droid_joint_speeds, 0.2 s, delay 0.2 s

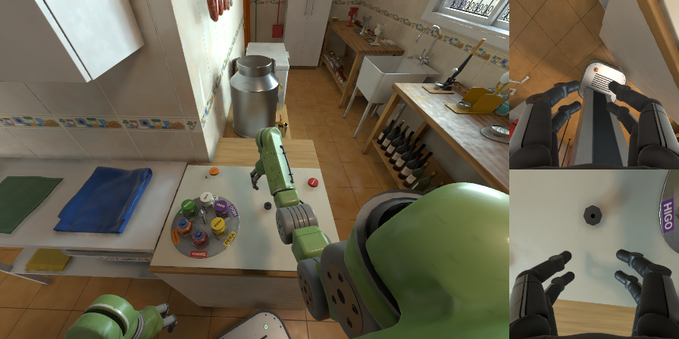R joints 15 13 45 51 128 138 41, 563 -321 98, 0 1 -100, 31 95 1, 65, tips 18 -40 147, 18 41 147, -18 41 147, -18 -40 146. L joints -3 -60 52 121 119 149 -127, 243 188 98, 0 0 -100, 36 -93 0, 40, tips 18 28 147, 18 -28 146, -18 -28 146, -18 28 147. Torso joints 801. Base. Camera 103 -36 777, 61 -30 -74, -45 -89 0

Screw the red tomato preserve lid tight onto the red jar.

[0.52, 0.33, -0.20, -0.39, 0.30, -0.42, -1.33, 0.48, 0.000, 0.000, 0.000, 0.000, 0.000, 0.000, 0.000, 0.000, 0.000, 0.000, 0.000, 0.000, 0.00, 0.00, 0.00, 0.00, 0.00, 0.00, 0.00, 0.69, 0.000, 0.000, 0.000, 0.000, 0.000, 0.000, 0.000, 0.000, 0.000, 0.000, 0.000, 0.000, 0.000, 0.000, 0.000, 0.00]
